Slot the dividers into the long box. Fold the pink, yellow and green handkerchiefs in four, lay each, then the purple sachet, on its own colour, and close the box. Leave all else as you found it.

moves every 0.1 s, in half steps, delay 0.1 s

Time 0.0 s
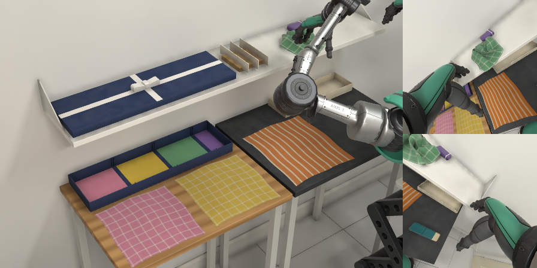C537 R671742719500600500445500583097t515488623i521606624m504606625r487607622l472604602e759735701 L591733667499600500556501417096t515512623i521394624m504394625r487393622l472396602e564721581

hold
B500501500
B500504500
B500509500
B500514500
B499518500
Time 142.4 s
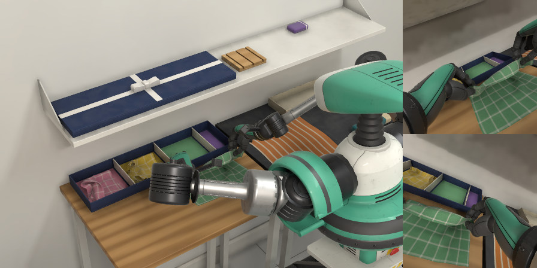C537 R533819640469595500455486588000t515543622i523556625m505555624r490543556l478542551e632741642 L496818612515585550540541418000t515460625i525453625m508451626r490457556l478458551e486735505

R531526456506500504500 L538534441506500502500
R531534454506500502500e502518502 L534536448506500502500
R527540464504500502500e496520500 L527540460e499524486
R518540475 L518540475502502502500e497510510
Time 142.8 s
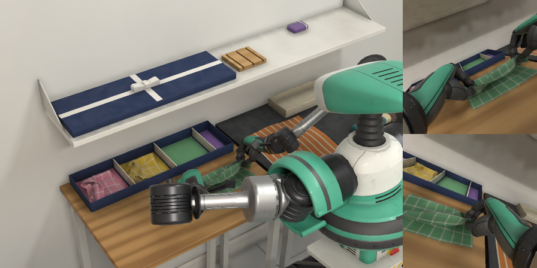C537 R538825633467594503455482588000t515543622i523556625m505555624r490543556l478542551e633744642 L502825603513584553540544420000t515460625i525453625m508451626r490457556l478458551e486741498

R507534490 L507534490e498506528
R500528502t501509497 L498528502500500500500i497507497e498504532
R498516506t501504499i500497499m501499499r500499502l500499501 L498514506t502486495i498502499m498504497r500501502l500501501e498500524
Rt500494501i500502500m501504501r500499503l501498505 L498508502t501499498i499492501m498494499r500503504l501502505e499500514
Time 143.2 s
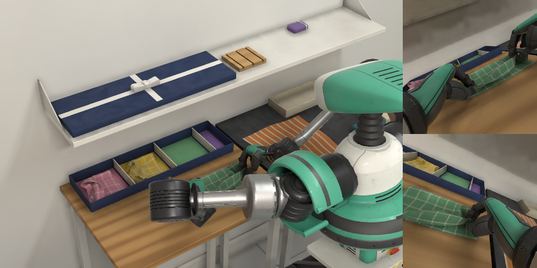C537 R539831632467594503455482588000t516543622i523556625m506555624r490543556l478541551e632748642 L503831603513584553539545419000t515460625i525453625m508451626r490457556l478459551e485742503

R502500498t500488502i501506500m501508501r500498508l501498508 L500500498t500508499i500485501m499487499r500502508l501502507
R505498492i500505501m500505502r500498507 L502498496t501500500i500496501m499498500r500501505l501501506
R511498481t499488502i501508501m500508501 L507494492t500505500i500495500m500496500
R518496471r500499503l500500502 L509492487t500508500i499494499m500494500r500500502l500500502
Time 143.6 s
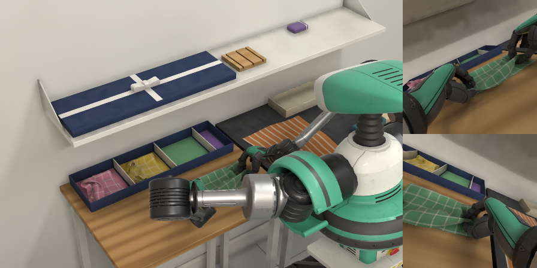C537 R540831630467594503455482588020t515530624i524564625m506564625r490540565l479539559e632748642 L504830602513584553539544419005t515463624i524443626m506443625r490459563l479461558e485742502

R523492466i500504500m500504500r500500502 L511486483t500510500i499490499m500490500
R522484468t500499500i500501500m500501500 L511480483t500501500i500499500m500498500r500500502
R518466475t500495500i500506500m500505500 L509466485t500503500i500497500m500497500r500500502l500500501
R513448485t500499500i500502500m500502500 L505452486t500503500i500498500m500497500
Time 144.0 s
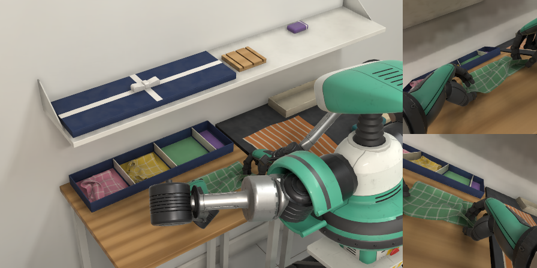C537 R544826624467594503456482588029t515525625i524569625m506569625r490540566l478539560e634747642 L506825598513584553539545420018t515470624i524437625m506437625r490459566l478461559e486741496

R518440505498500498500t500493500i500506500m500506500 L499444482t500510500i500490500m500491500
R528442524494502496500t500490500i500510500m500510500 L494446477t500513500i500487500m500487500
R532452534492502495500t500490500 L496454478
R531464536492502495500 L497464480
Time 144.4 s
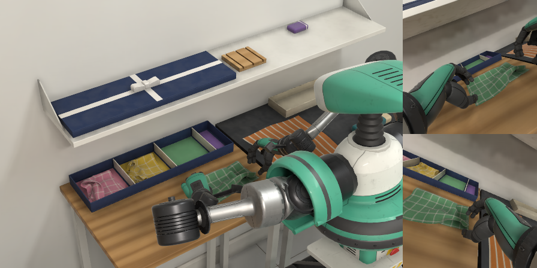C537 R549816628469595500456485589046t515517625i524577626m506577625r490540566l478539560e642739643 L505816594513584553539544420042t515481624i524425625m507424625r490459566l478461560e491742480

R529474536492500495500 L495472482e509456493
R527476536492502495500 L489474481e503428510
R528476534492502495500 L488476479e508432507
R537468543490502493500 L488468475e517444489
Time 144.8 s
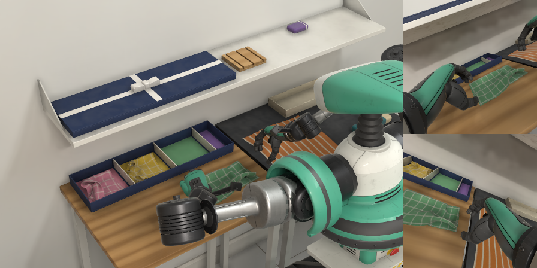C537 R556810636472596495457492590050t515515625i524579625m506579625r490540566l478539560e653735643 L503810590513584553539544420046t515484624i524423625m507423625r490459566l478461560e493732479

R548458554488502493500 L485460465e526444474
R543462549490502493500 L488464469e526458470
R526478528 L493478481e518480477
R509494511 L496494494
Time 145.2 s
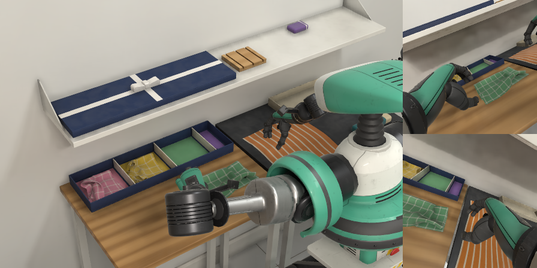C537 R563805643476596490457499590050t515515625i524579625m506579625r490540566l478539560e664731641 L502805585513584553539545420046t515484624i524423625m507422625r490459566l478461560e497724474

hold
hold
hold
hold
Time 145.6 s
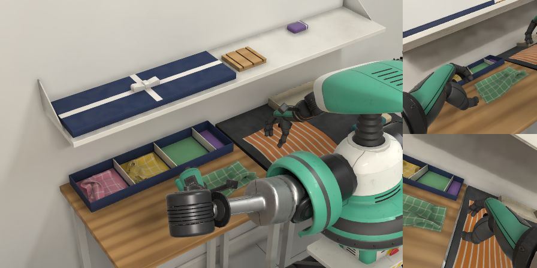C537 R563804644476597490457499590050t515515625i524579625m506579625r490540566l478539560e664730641 L501805585513584553539545420046t515484624i524423625m507422625r490459566l478461560e498724474

hold
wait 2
L500498502502500502500
L498496504502500504500
L493494508502500506500e498508496
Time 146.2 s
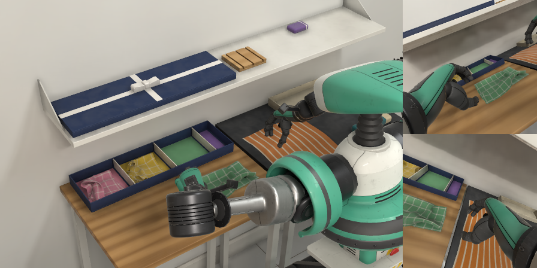C537 R563804644476597490457499590050t515515625i524579625m506579625r490540566l478539560e664730641 L501804585512584553539546420046t515484624i524423625m507422625r490459566l478461560e497724474

L489492509501500510500e498510494
L487490513503500514500e498516494
L487488515505500516500e496516496
L485486519505500518500e496522496
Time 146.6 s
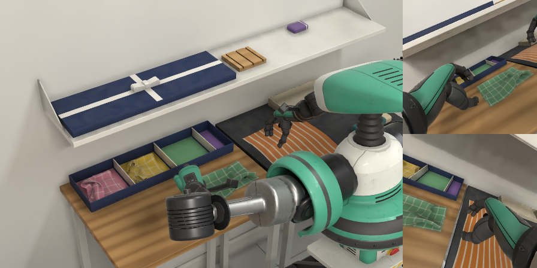C537 R563805644476597490457499590050t515515625i524579625m506579625r490540566l478539560e664731641 L498803587506584554535549420046t515484624i524423625m507422625r490459566l478461560e497727473

L481484519502500522500e496522496
L479486518502500524500e496528496
L478482522502500526500e494526498
L478484522500500526500e494530498
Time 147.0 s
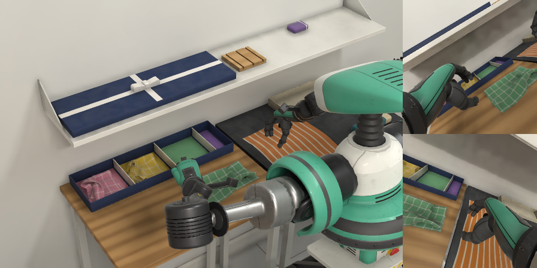C537 R563804644476597490457499590050t515515625i524579625m506579625r490540566l478539560e664730641 L494800591493583556527555421046t515484624i524423625m507422625r490459566l478461560e496732472

L478482522498500528500e496536500
L480482525498500528500e494536502
L482482525496502530500e494538504
L482480525494504532500
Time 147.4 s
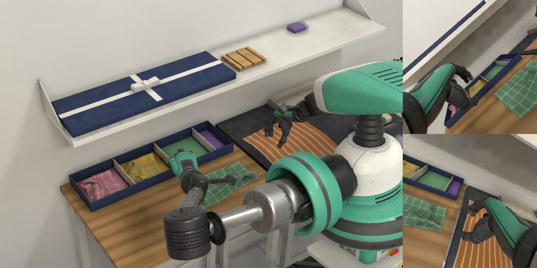C537 R563804644476597490457499590050t515515625i524579625m506579625r490540566l478539560e664730641 L489796596477581554516558420046t515484624i524423625m507422625r490459566l478461560e495739473

L484482525494504532500
R500500500 L488482523492506531500
L492482525490508531500
L496480526488512531500
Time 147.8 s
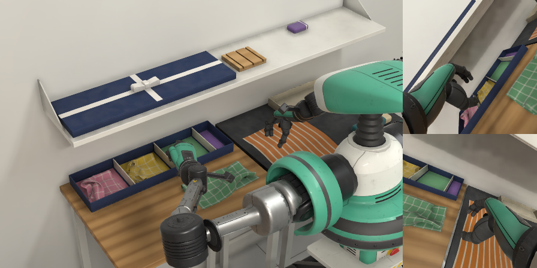C537 R563804644476597490457499590050t515515625i524579625m506579625r490540566l478539560e664730641 L485792600462578550501555416046t515484624i524423625m507422625r490459566l478461560e494747475

L502480526488514531500
L506478527488516529500e493532520
L512478529488520529500e492530523
L516476529488522529500e494534528
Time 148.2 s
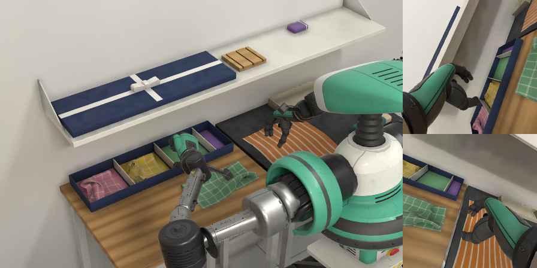C537 R563804644476597490457499590050t515515625i524579625m506579625r490540566l478539560e664731641 L486788606450573548480543412046t515484624i523423625m507422625r490459566l478461560e492754479

L518480527488524527500e496536528
L516484527486524523500e494532530
L514496529485522519500e493532536
L512520531477520510500e494540548
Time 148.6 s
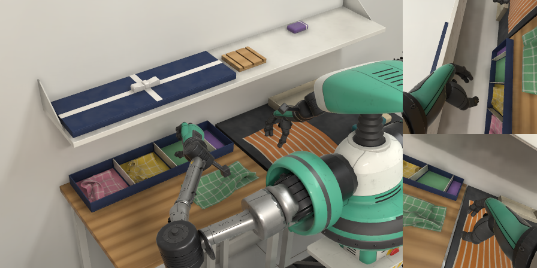C537 R563804644476597490457499590050t515515625i524579625m506579625r490540566l478539560e664731641 L489785612447569549461531413046t515484624i523423625m507422625r490459566l478461560e491761485

L514548529468518498500e496546560
L524570526459520485500e499548570
L539578521455524479500e501542572
L553572516456528477500e503532572
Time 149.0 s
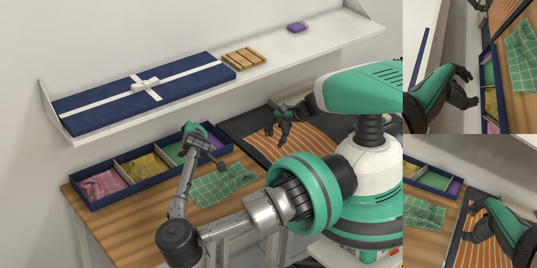C537 R563804644476597490457499590050t515515625i524579625m506579625r490540566l478539560e664730641 L494798617459584535448510415046t515484624i523423625m507422625r490459566l478461560e490771498

L565562511460532477500e505524571
L570544507466534477500e505518565
L568530505473534480500e506514559
L560520502477532482500e506510553
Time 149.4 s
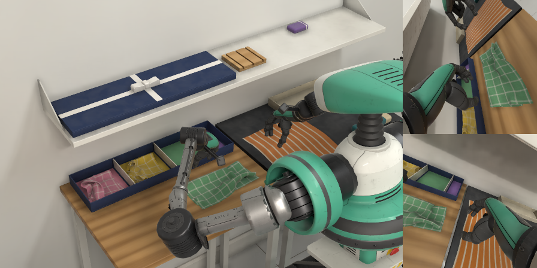C537 R563804644476597490457499590050t515515625i524579625m506579625r490540566l478539560e664731641 L506808619477595521433500426046t515484624i523423625m507422625r490459566l478461560e491775512

L552512502481530487500e507506545
L544506499487526489500e507502537
L534504499491520491500
L522500500494512494500
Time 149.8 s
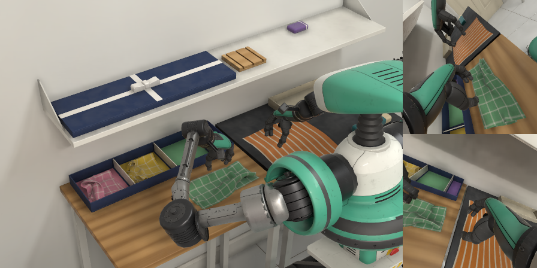C537 R563804644476597490457499590050t515515625i524579625m506579625r490540566l478539560e664730641 L518811619490599513418499442046t515484624i523423625m507422625r490459566l478461560e492776519

L510500499496506496500
hold
L500500500
hold
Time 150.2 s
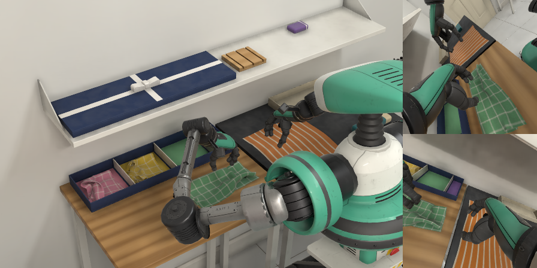C537 R563804644476597490457499590050t515515625i524579625m506579625r490540566l478539560e664730641 L519811619493599511417500445046t515484624i523423625m507422625r490459566l478461560e493776521

hold
L500504502
L495536514492500495500
L490574527487500489500
L492590531485500487500
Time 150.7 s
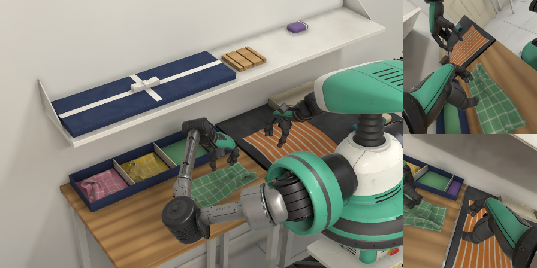C537 R563804644476597490457499590050t515515625i524579625m506579625r490540566l478539560e664730641 L518818621496600507417501445046t515484624i523423625m507422625r490459566l478461560e495778525

L492584523487500489500
L497562512
L500542504
L500524500
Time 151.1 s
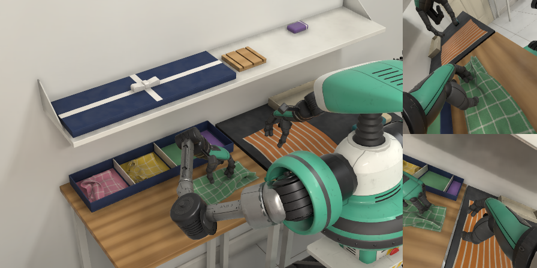C537 R563804644476597490457499590050t515515625i524579625m506579625r490540566l478539560e664730641 L517832625502600501417502445046t515484624i523423625m507422625r490459566l478461560e499783530

L500516500
L500514498
hold
L498512498
